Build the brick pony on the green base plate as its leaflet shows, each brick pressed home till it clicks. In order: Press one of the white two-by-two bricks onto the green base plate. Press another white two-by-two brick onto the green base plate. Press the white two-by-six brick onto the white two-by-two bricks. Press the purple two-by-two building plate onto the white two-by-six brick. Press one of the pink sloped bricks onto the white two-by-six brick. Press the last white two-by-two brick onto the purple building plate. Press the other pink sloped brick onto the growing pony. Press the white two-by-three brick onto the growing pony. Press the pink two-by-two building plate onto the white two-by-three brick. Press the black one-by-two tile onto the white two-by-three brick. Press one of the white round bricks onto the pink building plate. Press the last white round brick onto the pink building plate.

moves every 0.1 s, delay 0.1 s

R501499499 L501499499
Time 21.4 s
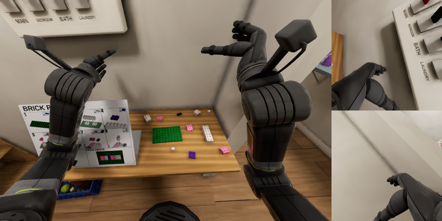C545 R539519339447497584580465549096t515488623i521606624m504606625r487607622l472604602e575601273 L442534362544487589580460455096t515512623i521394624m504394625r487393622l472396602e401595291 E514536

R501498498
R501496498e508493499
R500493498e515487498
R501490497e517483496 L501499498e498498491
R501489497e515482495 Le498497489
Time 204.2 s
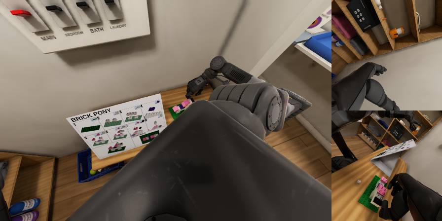C562 R543641350495600498409494459019t517523607i517571608m506543574r490540566l479539560e606584301 L342576271448486584581460543096t515512623i521394624m504394625r487393622l472396602e410611178 E456562

Rt500477517i498527516
Rt499470513i500529509
Rt498476505
Ri501508499
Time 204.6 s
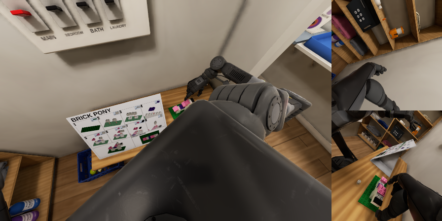C562 R543641350495600498409494459061t517497625i515602625m506543574r490540566l479539560e606584301 L342576271448486584581460543096t515512623i521394624m504394625r487393622l472396602e410611178 E456562

Rt499495498
Rt499498499
R499499501t499505501i499498501
R502496506501504500500t499511501i499492501
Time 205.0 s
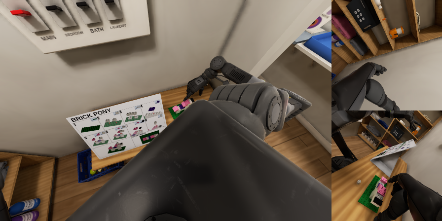C562 R543641350495600498409494459071t515488623i516605624m506543574r490540566l479539560e606584301 L342576271448486584581460543096t515512623i521394624m504394625r487393622l472396602e410611178 E456562

R506494512503510501500t500516501i500489501
R511498519506518501500t500513501i500487501
R515504526509524501500t500512500i500487500
R516511526511528500500t500513500i500487500
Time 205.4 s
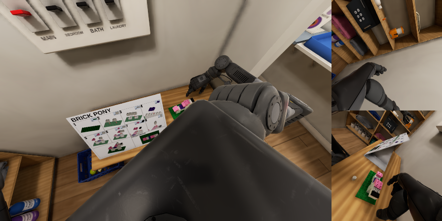C562 R547640356494600505403495476048t515505625i515592625m506543574r490540566l479539560e607585297 L342576271448486584581460543096t515512623i521394624m504394625r487393622l472396602e410611178 E456562

R516515525513530499500t500512500i500488500e499513470
R518518524514530498500t500511500i500488500
R521519525514529497500t500509500i500488500
R526517530513527495500t500501500i500496500
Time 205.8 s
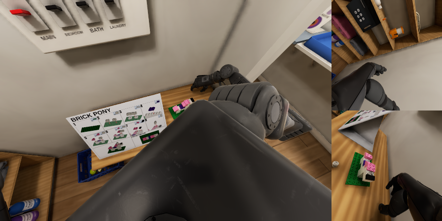C562 R555647368501597524402497518027t515519625i515576625m506543574r490540566l479539560e606591286 L342576271448486584581460543096t515512623i521394624m504394625r487393622l472396602e410611178 E456562

R530514536511525495500t501503499i501495499m500500499r500500499l500500499
R532510540509522495500t501500500i500498500m499500500r499500500l500501500
R532509541507521495500t500504500i500496500m499500500r499500500
R531508541506520495500t500501500i500499500m500500501r500500501
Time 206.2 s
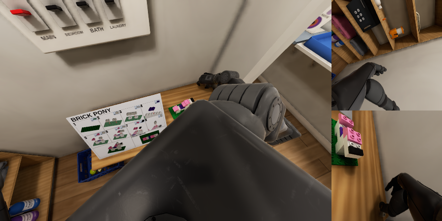C562 R569652383518592534413499550021t515522624i516571625m506543574r490540566l479539560e602597283 L342576271448486584581460543096t515512623i521394624m504394625r487393622l472396602e409611178 E456562

R530508540505518495500t500508499i500493499m501500498r501500499l500500499
R523507532504514495500t500501500i500499500m501500500r501500500l500499500
R515507522503509496500t500506499i500495499m500500499r500500499l500500499
R507504512501505498500t500498501i500502501m500500501r500500501l501500500
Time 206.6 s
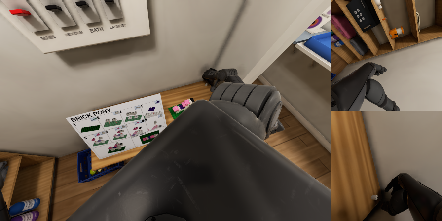C562 R581656397531589533427500569014t515526624i516567625m507543573r490540566l478539559e597601290 L342576271448487584581460543096t515512623i521394624m504394625r487393622l472396602e409611178 E456562

hold
Ri499503501
R499499500t500499500
R499501500
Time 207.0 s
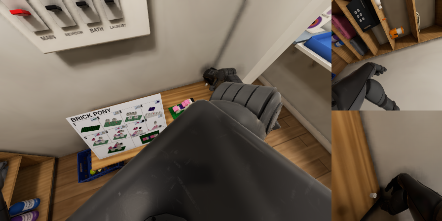C562 R582657399533589533429500571017t515525625i515569626m507543574r490540566l479539559e595602293 L342576271448486584581460543096t515512623i521394624m504394625r487393622l472396602e410611178 E456562

R499509501501500499500
R499517501
R499520501
R499518501
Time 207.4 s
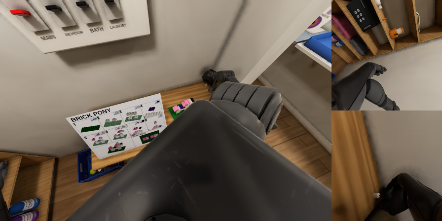C562 R582662399534588533429500571017t515525625i515569626m507543574r490540566l479539559e594603293 L342576271448486584581460543096t515512623i521394624m504394625r487393622l472396602e410611178 E456562

R499515500
R499511500t500504500i500496500
R499506500t500506500i501494500
Ri501493500
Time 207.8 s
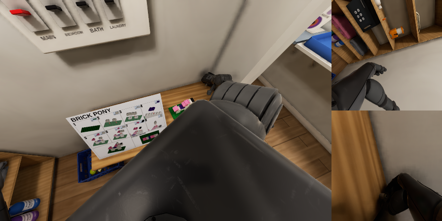C562 R582668400534588533429500571014t515526625i515568626m507543574r490540566l479539559e592605294 L342576271448486584581460543096t515512623i521394624m504394625r487393622l472396602e410611178 E456562

Rt500505500i501493500
R499499500t500504500i500494500
Rt499505500i500494500
Rt500501499i500497499
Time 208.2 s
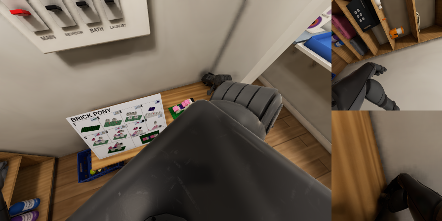C562 R582668400534588533429500571005t515532625i516560626m507543574r490540566l479539559e592605294 L342576271448486584581460543096t515512623i521394624m504394625r487393622l472396602e410611178 E456562

Rt500506498i501493497m500500499r500500499
Rt501511496i502488495m500500497r500500497l500500497
Rt502515495i503487495
Ri502488496m500500497r500500497
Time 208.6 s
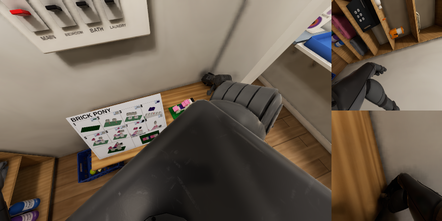C562 R582668400534588533429500571004t515532624i516558625m507543572r490540565l479539558e592605294 L342576271448486584581460543096t515512623i521394624m504394625r487393622l472396602e410611178 E456562

Rm500500497r500500497l500500498
Rm500500497l501500498
Rt502512496i502487495m500500497r500500497l501501498
Rm500500497r500500497l500501498
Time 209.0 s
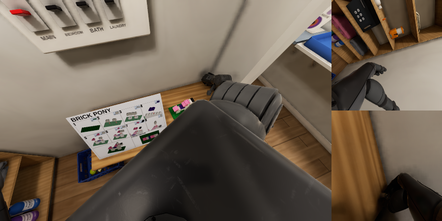C562 R582668400534588533429500571003t515534624i516559625m507544569r491540561l479540555e592605294 L342576271448486584581460543096t515512623i521394624m504394625r487393622l472396602e410611178 E456562

hold
Rm500500497r500501497l500500498
hold
R499498500m500500497l500501498
R499491500m500501498r499501499
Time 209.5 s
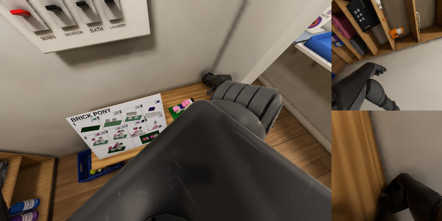C562 R582668400534588533429500571003t515533624i516558625m507544565r491541558l479540553e592605294 L342576271448486584581460543096t515512623i521394624m504394625r487393622l472396602e410611178 E456562

R498483499e502499496
R496481495500498500500
R491484489500495500500r500501499
R484483479500489499500
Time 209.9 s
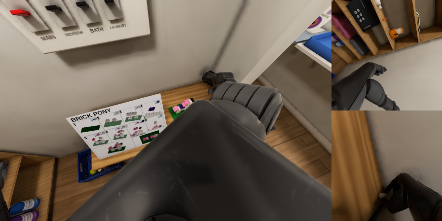C562 R582662398533588534428500569004t515533624i516558625m507545563r490541557l478541551e593604292 L342576271448486584581460543096t515512623i521394624m504394625r487393622l472396602e410611178 E456562

R478482469499484499500
R474481462499481499500
R471481460499480499500
R469482460499478500500e516481479
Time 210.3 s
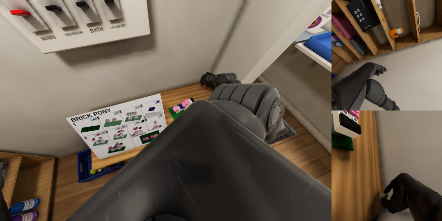C562 R572655385526588541414502551004t515533624i516558625m507545563r490542556l478541551e600598284 L342576271448486584581460543096t515512623i521394624m504394625r487393622l472396602e410611178 E456562

R469482463499477500500
R468480466499476501500e509488487
R466480467499473502500e504495490
R466481468499471502500e502497495
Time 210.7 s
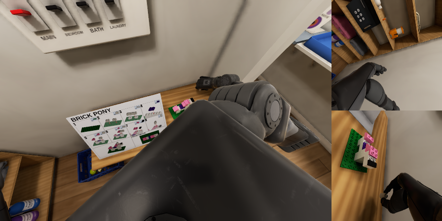C562 R558647370511588546402502520004t515533624i516558625m507545563r490542556l478541551e606591277 L342576271448486584581460543096t515512623i521394624m504394625r487393622l472396602e410610178 E456562

R468483469499470501500e499501499
R470486468499470501500e499501500
R473490467500471501500
R480496472500477500500
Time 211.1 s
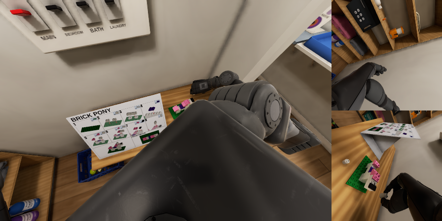C562 R545641356490588546403501477004t515533624i516558625m507545563r490542556l478541551e606591275 L342576271448486584581460543096t515512623i521394624m504394625r487393622l472396602e410611178 E456562

R486501481500485500500
R493502491499492500500
hold
hold
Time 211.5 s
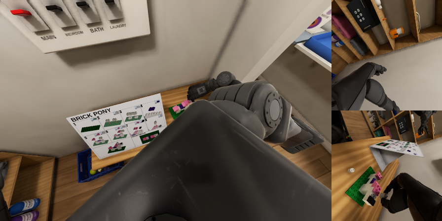C562 R540641349481588543409501459004t515533624i516558625m507545563r490542556l478541551e607590276 L342576271448486584581460543096t515512623i521394624m504394625r487393622l472396602e410611178 E456562

hold
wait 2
R498499501
hold
hold
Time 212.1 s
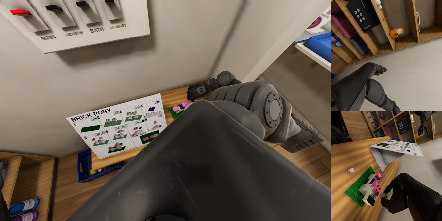C562 R540641349481588543409501459004t515533624i516558625m507545563r490542556l478541551e607590276 L342576271448486584581460543096t515512623i521394624m504394625r487393622l472396602e410611178 E456562

hold
R497502500500500501500
R494504500499500501500
R493505500498500501500
R494505500
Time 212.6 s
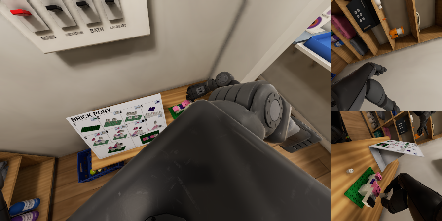C562 R538642349480589542409499459004t515533624i516558625m507545563r490542556l478541551e607590276 L342576271448486584581460543096t515512623i521394624m504394625r487393622l472396602e410611178 E456562

R496505500499500501500
R498505500
R499504500
R499503500
